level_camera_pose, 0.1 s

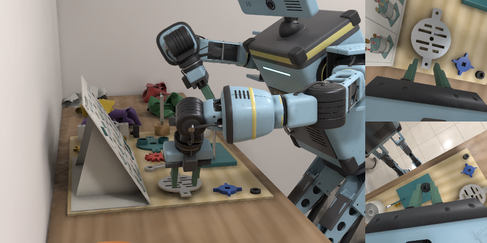R 88 339 1510, 48 87 -4, -7 0 -100, 20. L 0 480 1249, -8 91 41, 98 0 19, 40. Base. Camera 536, 0 25 97, 100 1 0
R522585627548587496493500400020 L500620562492591541598500519040 B500500500

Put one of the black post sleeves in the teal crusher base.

R522586627549587497493500400000
